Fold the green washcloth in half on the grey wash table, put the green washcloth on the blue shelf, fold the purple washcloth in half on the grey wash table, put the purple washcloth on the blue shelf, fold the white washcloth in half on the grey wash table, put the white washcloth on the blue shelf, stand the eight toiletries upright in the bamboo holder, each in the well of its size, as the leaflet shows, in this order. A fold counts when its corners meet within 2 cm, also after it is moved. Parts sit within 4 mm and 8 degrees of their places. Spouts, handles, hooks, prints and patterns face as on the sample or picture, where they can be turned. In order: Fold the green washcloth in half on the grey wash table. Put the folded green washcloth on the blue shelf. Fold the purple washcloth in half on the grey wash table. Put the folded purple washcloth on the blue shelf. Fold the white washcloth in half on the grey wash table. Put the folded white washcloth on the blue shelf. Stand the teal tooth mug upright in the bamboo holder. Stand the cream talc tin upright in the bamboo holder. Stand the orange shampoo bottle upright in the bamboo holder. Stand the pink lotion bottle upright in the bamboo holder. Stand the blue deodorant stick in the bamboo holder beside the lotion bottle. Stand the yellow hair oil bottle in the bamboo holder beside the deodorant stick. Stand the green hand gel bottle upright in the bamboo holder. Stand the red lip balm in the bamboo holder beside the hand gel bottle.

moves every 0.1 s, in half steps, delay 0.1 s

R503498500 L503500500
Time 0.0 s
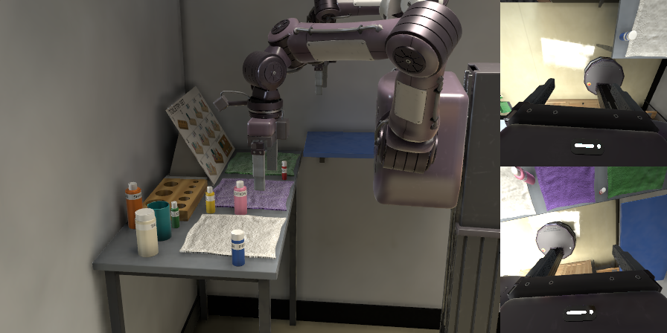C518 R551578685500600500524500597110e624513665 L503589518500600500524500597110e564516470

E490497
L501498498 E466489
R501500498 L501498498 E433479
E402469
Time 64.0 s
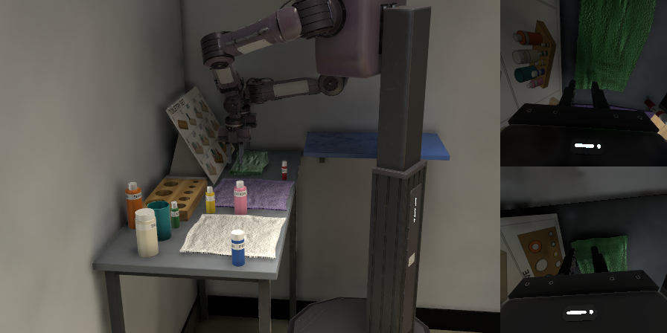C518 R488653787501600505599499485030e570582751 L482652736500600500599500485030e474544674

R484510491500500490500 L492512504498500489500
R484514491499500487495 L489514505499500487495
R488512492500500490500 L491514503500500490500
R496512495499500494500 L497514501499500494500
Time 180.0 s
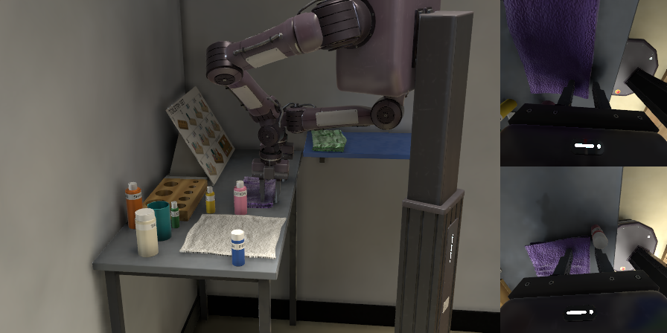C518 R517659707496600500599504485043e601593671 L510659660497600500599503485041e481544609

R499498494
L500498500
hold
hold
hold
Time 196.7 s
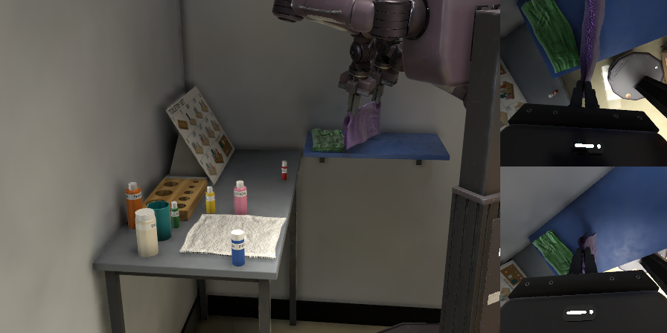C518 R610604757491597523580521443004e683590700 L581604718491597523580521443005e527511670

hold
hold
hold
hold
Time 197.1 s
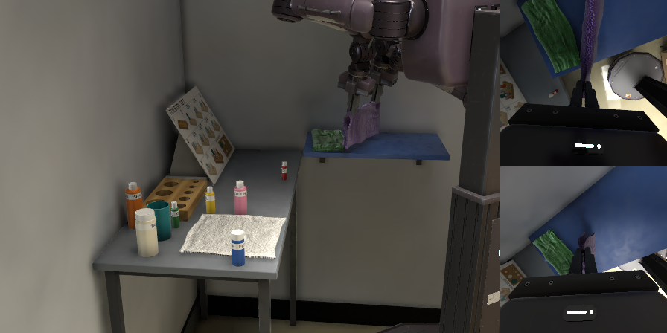C518 R609604757491597523580521443004e683590701 L581604718491597523580521443005e527511670

hold
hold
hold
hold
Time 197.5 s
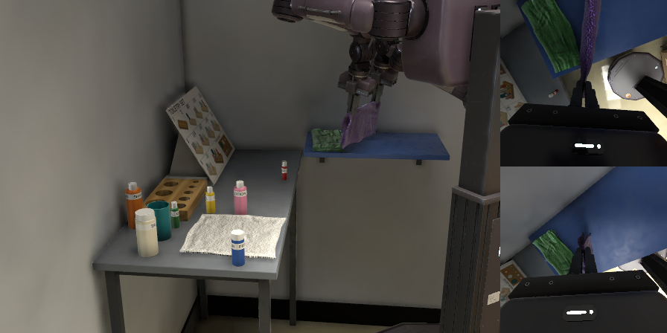C518 R609604757491597523580521443004e683590701 L581604718491597523580521443005e527511670

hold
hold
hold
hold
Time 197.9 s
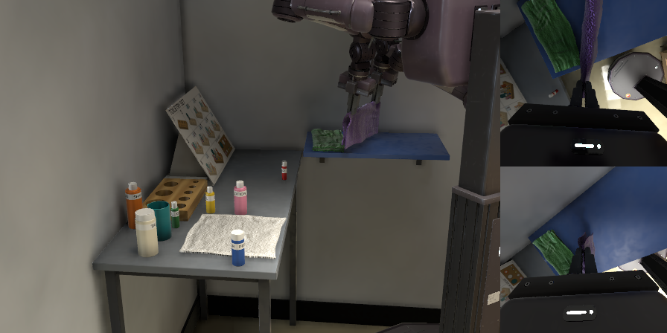C518 R609604757491597523580521443004e683590700 L581604718491597523580521443005e527511670

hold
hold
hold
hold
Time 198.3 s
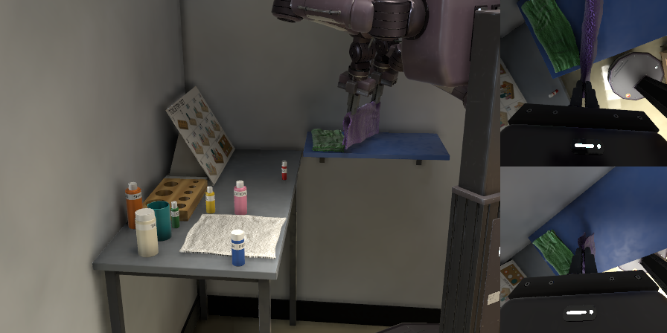C518 R609604757491597523580521443004e683590700 L581604718491597523580521443005e527511670

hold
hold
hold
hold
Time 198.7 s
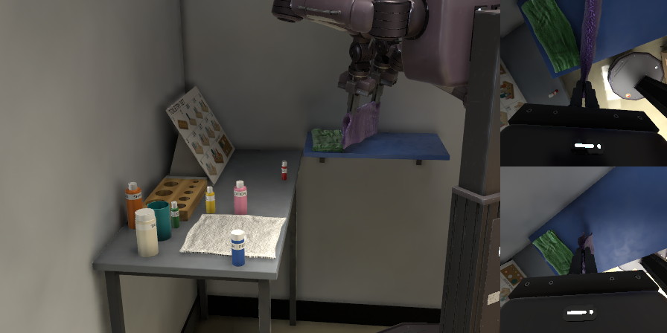C518 R609604757491597523580521443004e683590700 L581604718491597523580521443005e527511670

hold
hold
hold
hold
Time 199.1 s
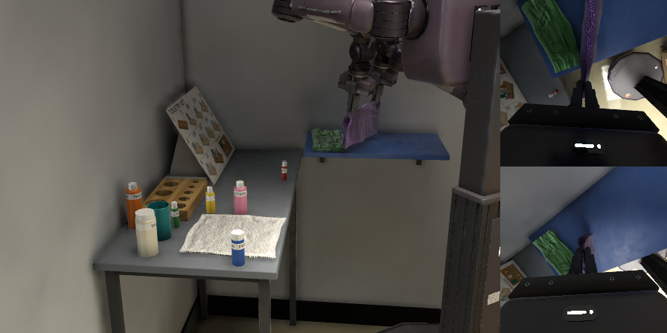C518 R609604757491597523580521443004e683590700 L581604718491597523580521443005e527511670

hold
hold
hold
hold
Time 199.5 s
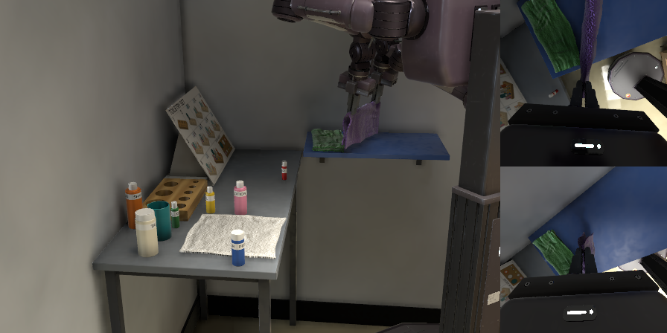C518 R609604757491597523580521443004e683590700 L581604718491597523580521443005e527511670

R506500501500498500500 L508498499500498500500
R510500504500496500500 L518500501500496500500
R517500511502492500500 L532500505502492500500e526494530
R522502516502488500500 L541502509502488500500e538482540
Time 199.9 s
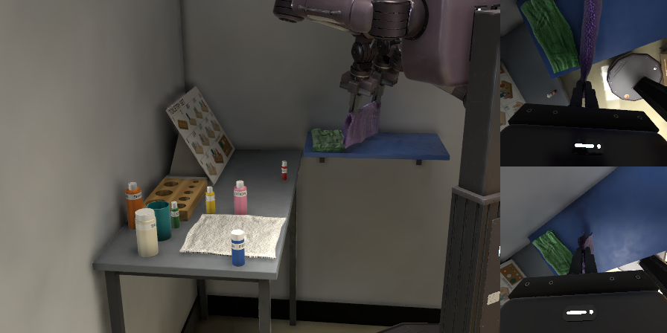C518 R611605759491597524582521447004e683590699 L585605719491597523582521446005e530511673

R529504519502484498500 L553502510502484498500e553476549
R531502523502482498500 L561502512502482498500e563476552
R532502525504480499500 L567502513504480501500e567490553
R534504526504480499500 L571504513504478499500e569502549
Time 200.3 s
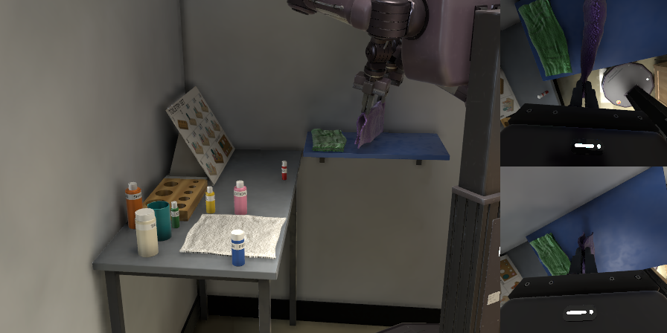C518 R617605764488596524588521458004e683591695 L597605722488596524588521458005e543507685

R536504526504478499500 L571504513502478498500e576492544
R534504528504478499500 L569502513502478498500e583494541
R532504525502480498500 L567504513504480499500e572506534
R531504523502482498500 L561504510504482499500e563514526
